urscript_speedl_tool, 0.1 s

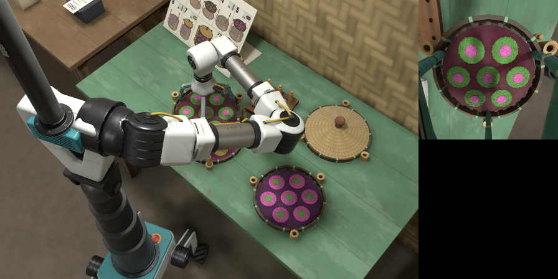R -78 1373 993, -1 100 1, -89 0 -45, 175, tips 0 -109 189, 93 55 189, -95 55 189. Base. Camera 1494, -4 84 54, 100 5 0

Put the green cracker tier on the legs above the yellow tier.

speedl(in_tool([0.030, 0.000, 0.047, 0.00, 0.00, 0.00]), a=5)
rq_move(0)
set_thumb([0.000, 0.000, 0.000])
set_index([0.000, 0.000, 0.000])
set_middle([0.000, 0.000, 0.000])
set_base([0.000, 0.000, 0.00])
